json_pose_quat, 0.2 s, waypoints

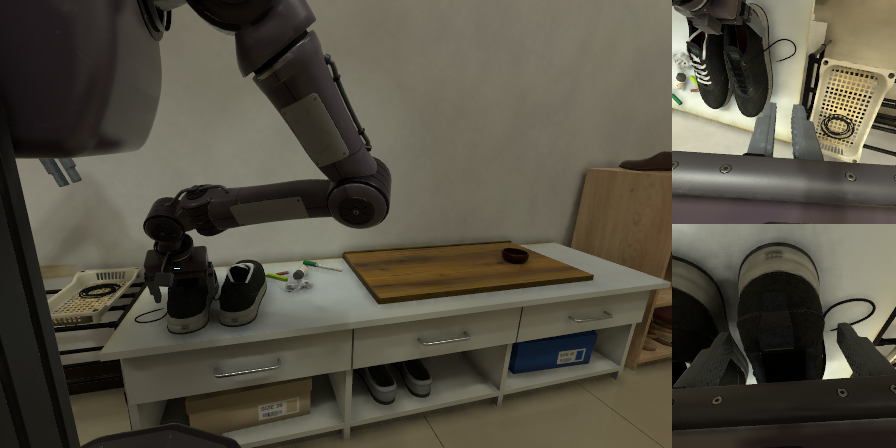R 381 -82 473, 42 2 -91, -4 100 0, 98. L 433 122 725, 0 -34 -94, 1 94 -34, 14. Base. Camera -331 -235 808, 93 -25 -25, -25 -97 2
{"right": {"position": [0.381, -0.082, 0.473], "rotation": [0.215, -0.020, 0.976, 0.005], "gripper": 0.098}, "left": {"position": [0.433, 0.122, 0.725], "rotation": [0.001, 0.004, 0.985, -0.173], "gripper": 0.014}, "base": [0.000, 0.000, 0.000]}

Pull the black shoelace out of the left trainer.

{"right": {"position": [0.391, -0.082, 0.453], "rotation": [0.215, -0.021, 0.976, 0.006]}, "left": {"position": [0.433, 0.122, 0.724]}}
